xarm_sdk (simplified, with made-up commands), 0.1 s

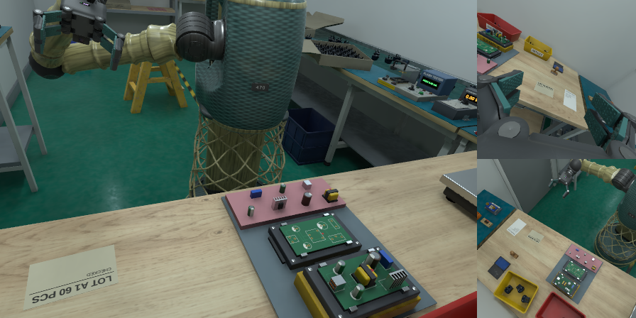R 549 -445 274, 93 12 -34, 22 -94 26, 112. Camera 1141 -246 441, -81 17 -56, 14 98 11
arm.set_servo_cartesian([549.3, -444.6, 274.0, 142.6, -64.3, 47.9])
arm.set_gripper_position(849)

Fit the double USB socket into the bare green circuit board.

arm.set_servo_cartesian([555.1, -435.9, 275.8, 144.5, -63.8, 46.5])
arm.set_gripper_position(850)
